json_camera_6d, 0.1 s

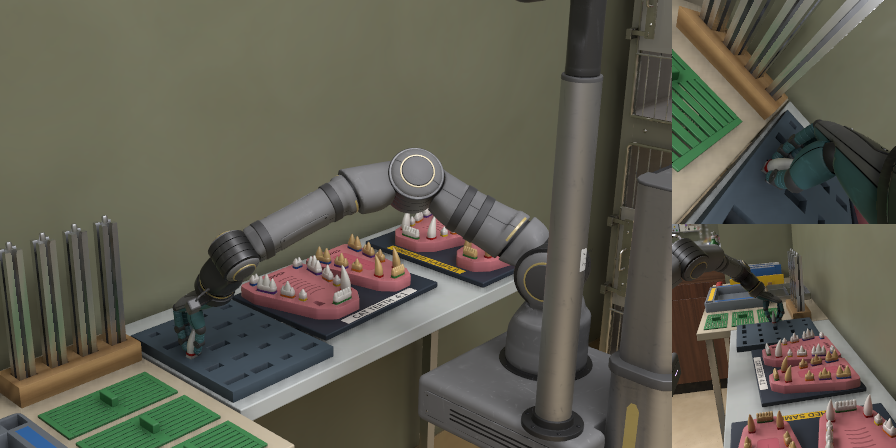R -240 202 1673, 0 94 35, -70 -24 67, 11, tips 13 25 105, 18 50 107, 3 49 106. Base. Camera 1605, 0 -94 -34
{"arm": {"position": [-0.240, 0.202, 1.673], "rotation": [-0.711, 0.246, -0.658, -0.703, -0.244, 0.668], "gripper": 0.011, "thumb": [0.013, 0.025, 0.105], "index": [0.018, 0.050, 0.107], "middle": [0.003, 0.049, 0.106]}, "base": [0.000, 0.000, 0.000]}

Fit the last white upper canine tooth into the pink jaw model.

{"arm": {"position": [-0.240, 0.202, 1.673], "rotation": [-0.711, 0.247, -0.658, -0.703, -0.244, 0.668], "gripper": 0.008, "thumb": [0.013, 0.026, 0.105], "index": [0.018, 0.049, 0.106], "middle": [0.003, 0.043, 0.106]}, "base": [0.000, 0.000, 0.000]}
